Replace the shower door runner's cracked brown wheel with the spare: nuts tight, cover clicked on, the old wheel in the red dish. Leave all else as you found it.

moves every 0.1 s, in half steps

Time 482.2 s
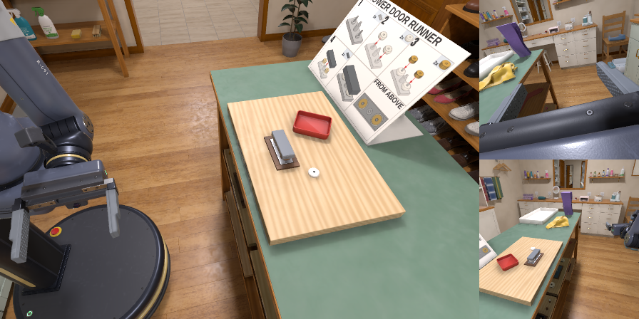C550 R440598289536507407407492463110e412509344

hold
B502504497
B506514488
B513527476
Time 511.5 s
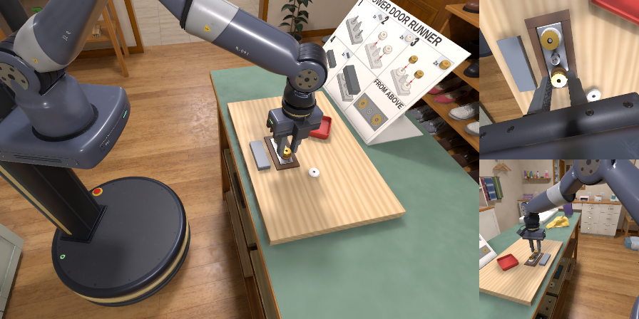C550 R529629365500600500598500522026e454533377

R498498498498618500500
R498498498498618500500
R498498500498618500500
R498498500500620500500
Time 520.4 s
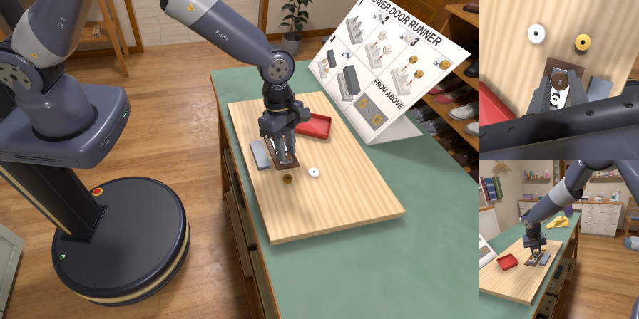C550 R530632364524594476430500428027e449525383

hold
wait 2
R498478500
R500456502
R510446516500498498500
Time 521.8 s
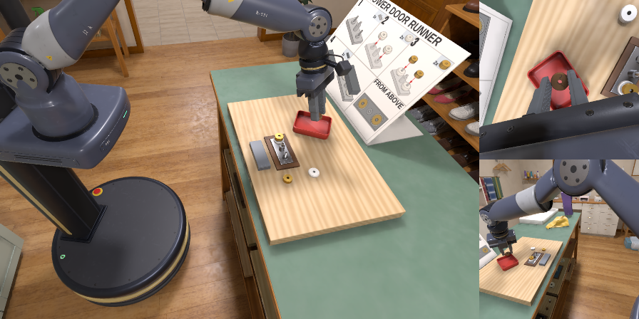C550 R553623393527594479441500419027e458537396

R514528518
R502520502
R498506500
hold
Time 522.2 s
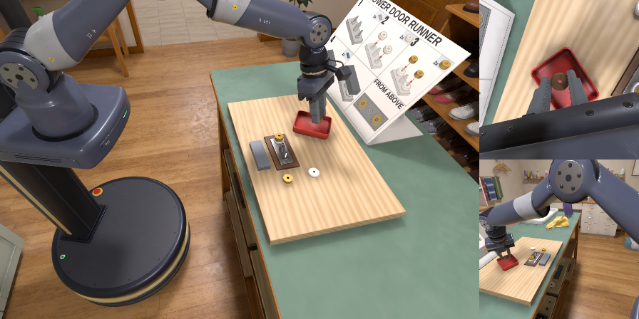C550 R554627395528594480441501419027e460540397

hold
R490510500
R484524504
R486530504498498500500
R494526500
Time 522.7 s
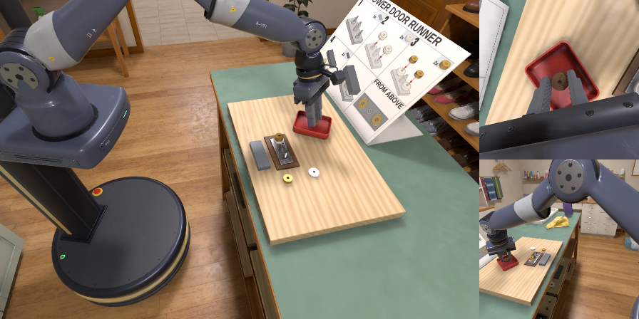C550 R552631395528594480442500419027e460540398

R498516498500500500500
R498506498
hold
hold
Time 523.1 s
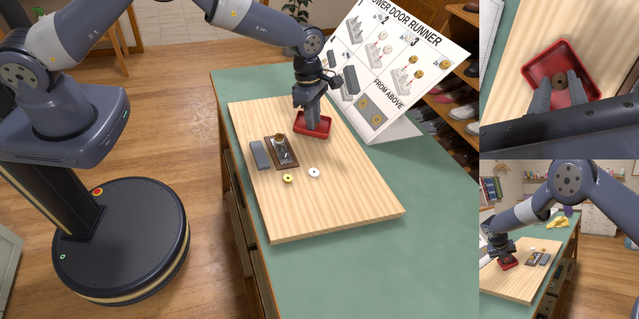C550 R552634395528594480442500419027e460542398

R498500500
hold
R498498498500500500510
R498498498
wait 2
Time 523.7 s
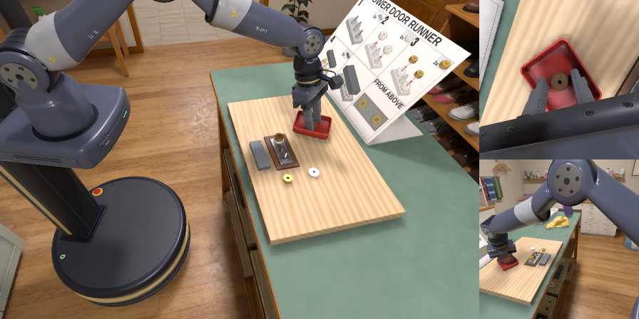C550 R552634395528594480442500419037e460542398

R498494500
R498478500
R498456498
R498442494
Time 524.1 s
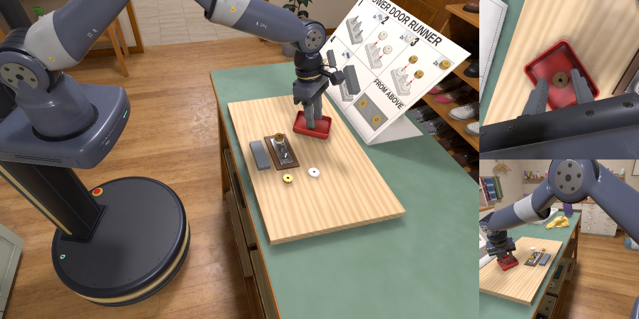C550 R552629396528594480442500419037e459540398

R496442482500502500500
R493460452500504500500
R489478422500508498500
R487492404500510498500
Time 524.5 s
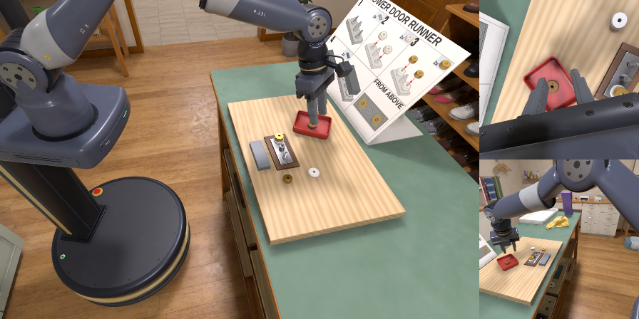C550 R551621386528594479439500421037e456534393

R486496402498510498500
R486498398498510498500
R486498402498508498500
R487506406500508500500
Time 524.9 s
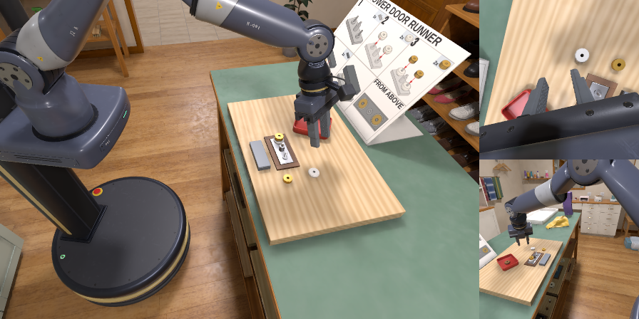C550 R549621365527593476434500425037e455532384

R489514418500508500500
R491524450
R496528480498502498500
R498520496
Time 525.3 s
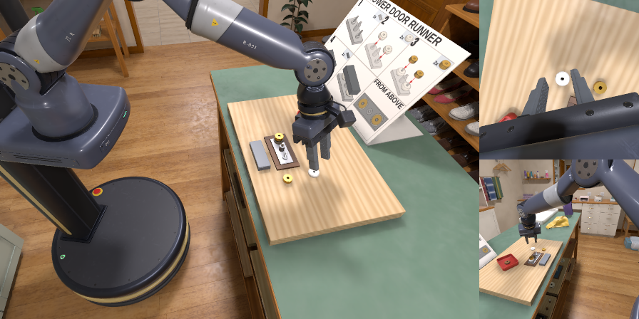C550 R547625353527593475431500428037e456534378

hold
hold
hold
R496514502
R496532502
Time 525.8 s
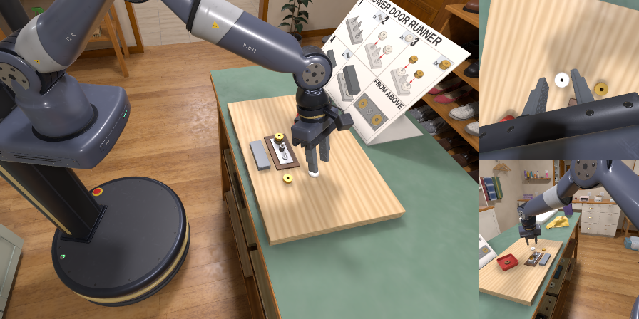C550 R547628353527593474431500428037e456535378

R496538502
R498530502
R498518500
R498508500
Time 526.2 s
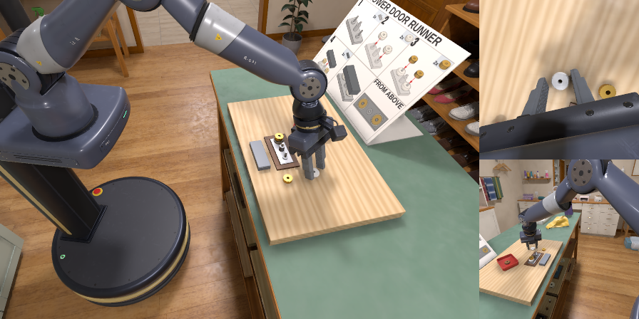C550 R547635353527593474431500428037e458538378

hold
hold
R498498498500500500485
hold
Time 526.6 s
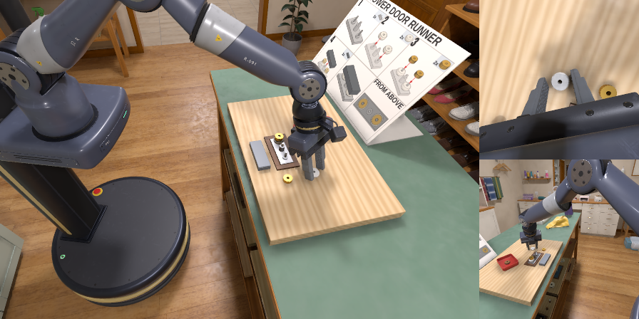C550 R547635353527593474431500428033e458538378

hold
hold
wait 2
R498480500
R498462500
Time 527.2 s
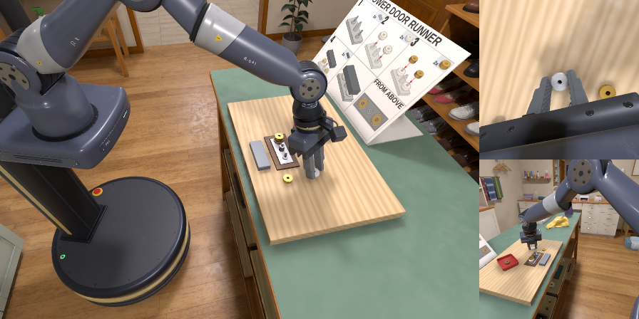C550 R547634353527593474431500428027e458538378

R496450502
R488450508
R464462523
R441478535
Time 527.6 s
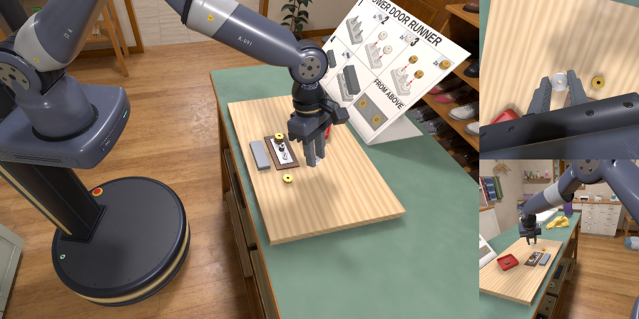C550 R543624355527593474431500428027e453530380

R433490541
R437500539
R456512527
R476518512
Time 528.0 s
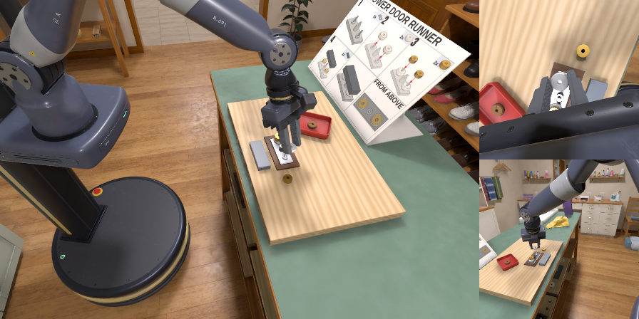C550 R531624363527593474431500428027e446522384

R488512504
hold
R498498500
hold
hold
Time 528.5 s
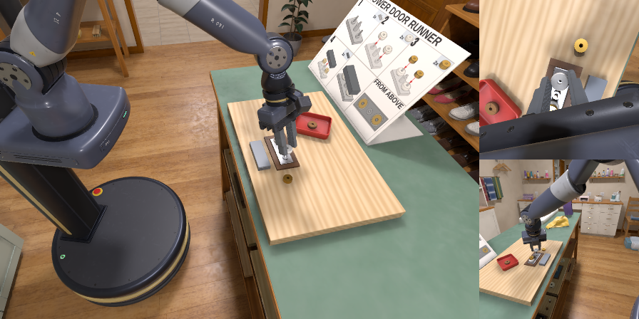C550 R530626364527593474431500428027e446522384

R500502500500502500500
R498506498
R498508498
R498508498
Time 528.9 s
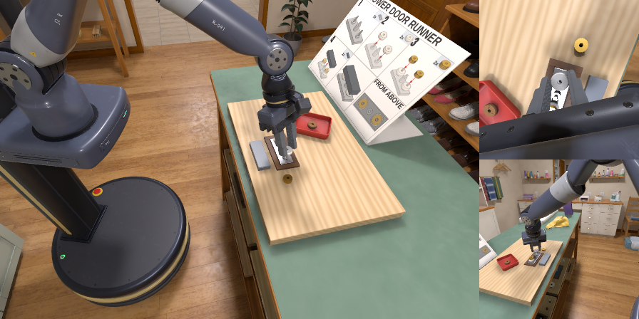C550 R530627364526593474430500428027e447523384

R498510500
R498510500
R498512500
R498510498
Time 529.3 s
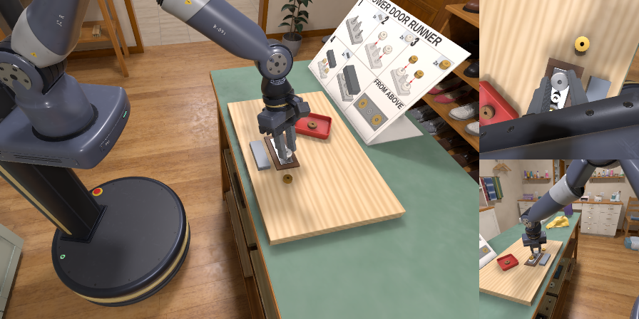C550 R530630364526593474430500428027e448524384

R498508498
R498508498
R498506500
R498506500
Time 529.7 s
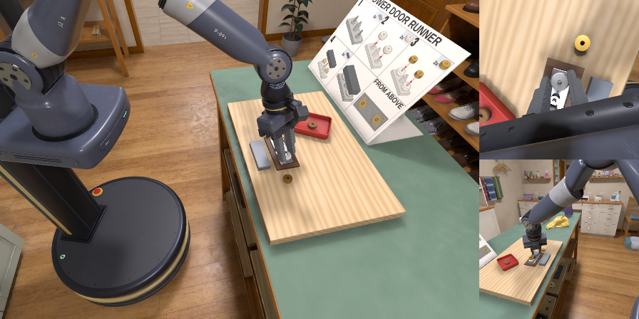C550 R530632364526593474430500428027e449525384

hold
hold
R498498500
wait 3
R498498498500500500510
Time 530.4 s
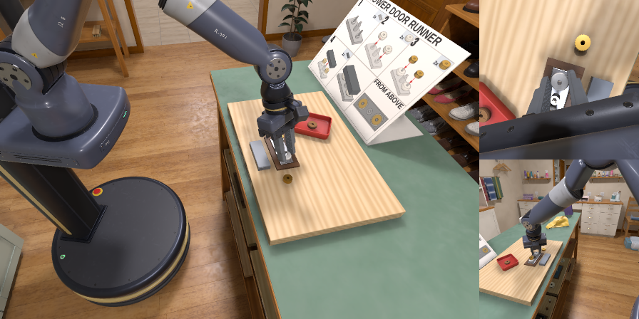C550 R530632364526593474430500428027e449525384

R498498498500500500509
hold
hold
R498492500
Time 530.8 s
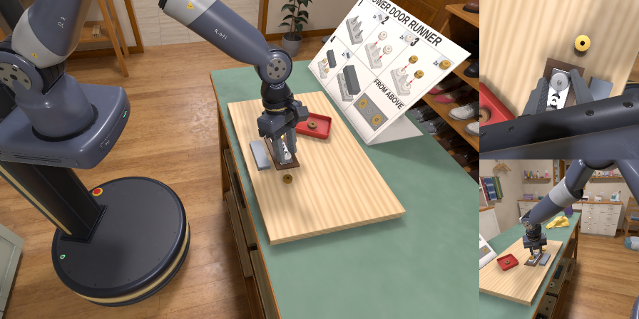C550 R530632364526593474430500428036e449525384

R498478500
R498466494502498502500
R498458482508496508500
R498464470514492516495
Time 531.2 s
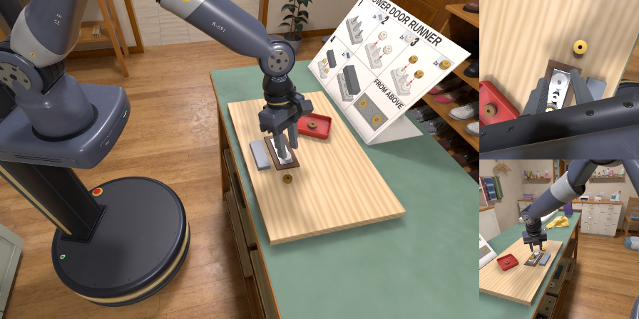C550 R530626362524594477431500427036e447523382

R497480458520488522500
R495496452522486526500
R495504450522488526500
R495510456518488522500
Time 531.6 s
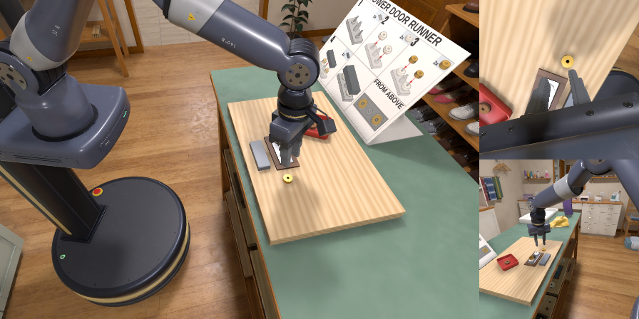C550 R530624353508599493438499421031e450529373

R496518470514492516500
R496520484508496510500
hold
hold
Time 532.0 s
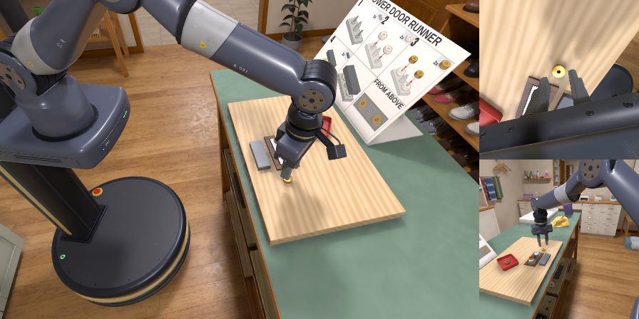C550 R529628348500600500442500419031e454535369

R500498500
hold
hold
R498514500
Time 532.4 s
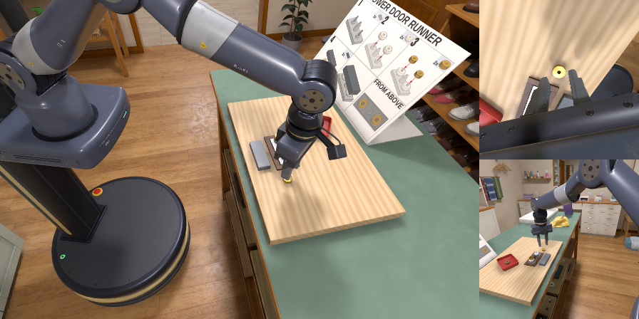C550 R529628348500600500442500419031e454535369

R498528500
R498532498
R500528498
R498518500
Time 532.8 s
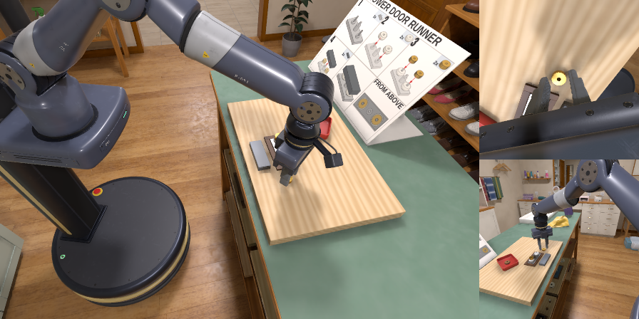C550 R529634348500600500442500419031e456538368

R498506500
R498500500
hold
R498500500500500500485
hold
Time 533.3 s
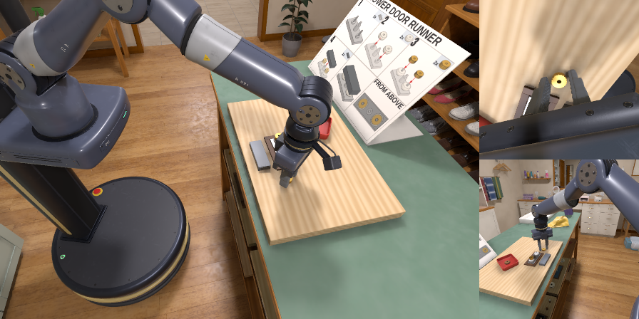C550 R529635348500600500442500419027e456539368

hold
hold
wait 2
R498480500
R498462502
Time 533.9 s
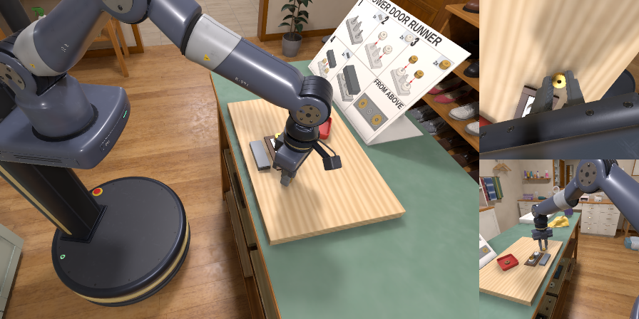C550 R529634348500600500442500419021e456538368

R498446512500498498500
R498446526500494500500
R499464556500488500500
R499488578500486500500
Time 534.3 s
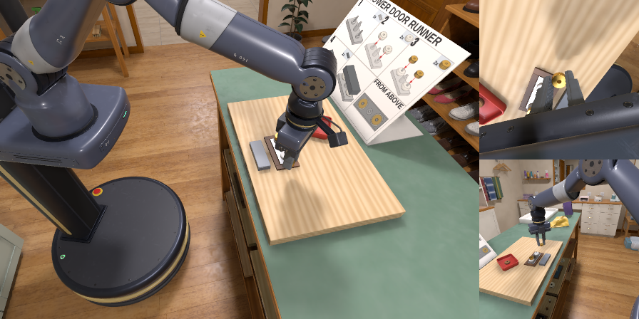C550 R529624354500600500446500416021e453532372

R499506568500488500500
R499514540500492500500
R498510516
hold
